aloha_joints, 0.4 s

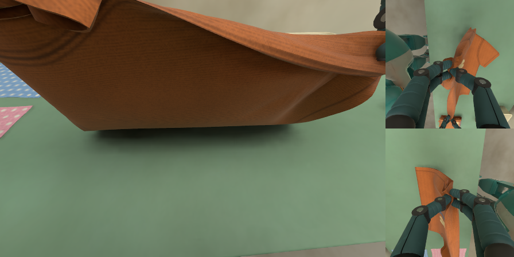R joints 96 73 -77 132 -80 82 75, 327 -182 197, 0 0 -100, -100 -8 0, 0, tips 0 -5 146, 12 8 146, -12 9 147. L joints 118 65 -85 134 -66 77 94, 286 118 260, 0 0 -100, 100 7 0, 0, tips 0 8 145, 12 -3 147, -12 -3 146. Torso joints 483. Base. Head 0 49. Camera 186 0 236, 66 0 -75, 0 -100 0
[2.058, 1.141, -1.490, 2.338, -1.156, 1.352, 1.635, 0.00, 0.000, 0.008, 0.145, 0.012, -0.003, 0.147, -0.012, -0.003, 0.146, 1.668, 1.269, -1.345, 2.310, -1.401, 1.439, 1.308, 0.00, 0.000, -0.005, 0.146, 0.012, 0.008, 0.146, -0.012, 0.009, 0.147, 0.483, 0.000, 0.000, 0.000, 0.001, 0.851]

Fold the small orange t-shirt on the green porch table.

[2.133, 1.169, -1.429, 2.285, -1.028, 1.434, 1.591, 0.00, 0.000, -0.016, 0.130, 0.012, 0.017, 0.136, -0.012, 0.015, 0.136, 1.741, 1.300, -1.280, 2.315, -1.279, 1.503, 1.308, 0.00, 0.000, 0.022, 0.129, 0.012, -0.012, 0.137, -0.012, -0.012, 0.137, 0.483, 0.000, 0.000, 0.000, 0.000, 0.851]
